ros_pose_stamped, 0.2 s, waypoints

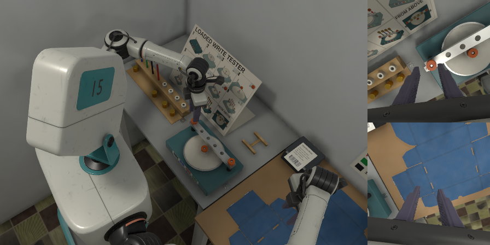R 497 -349 1040, 0 1 -100, -43 -90 -1, 40. L 484 162 970, 0 0 -100, -31 -95 0, 42. Base. Camera 41 -422 1997, 31 46 -83, 85 -53 2
right_pose: {position: {x: 0.4970, y: -0.3491, z: 1.0401}, orientation: {x: -0.975, y: 0.223, z: -0.001, w: 0.005}}
right_gripper: {position: 0.0397}
left_pose: {position: {x: 0.4841, y: 0.1619, z: 0.9697}, orientation: {x: 0.988, y: -0.155, z: 0.000, w: 0.001}}
left_gripper: {position: 0.0422}
base: {forward: 0.0000, left: 0.0000, turn_left: 0.000}

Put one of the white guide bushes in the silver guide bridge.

right_pose: {position: {x: 0.4969, y: -0.3489, z: 1.0402}, orientation: {x: -0.975, y: 0.223, z: -0.001, w: 0.005}}
left_pose: {position: {x: 0.4940, y: 0.2051, z: 0.9777}, orientation: {x: 0.991, y: -0.134, z: 0.000, w: 0.001}}
left_gripper: {position: 0.0392}
